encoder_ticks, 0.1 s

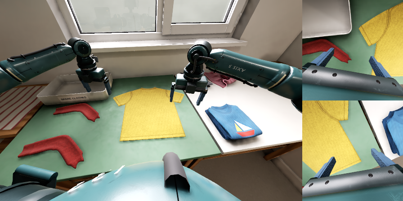R joints 92 26 -83 93 -88 97 -111, 471 -79 124, 0 0 -100, -2 -100 0, 109. L joints 91 62 -83 93 91 -98 31, 478 356 118, 0 0 -100, -1 -100 0, 108. Torso joints 287. Base. Head 10 43. Camera 111 14 440, 72 13 -68, 17 -99 0
3091,2340,1102,3104,1045,3157,781,109,3078,2752,1105,3106,3079,938,2396,108,287,0,0,2048,2161,2536

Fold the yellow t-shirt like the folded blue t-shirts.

3085,2316,1098,3116,1041,3149,874,101,3071,2741,1104,3098,3074,946,2363,101,287,0,0,2048,2161,2536
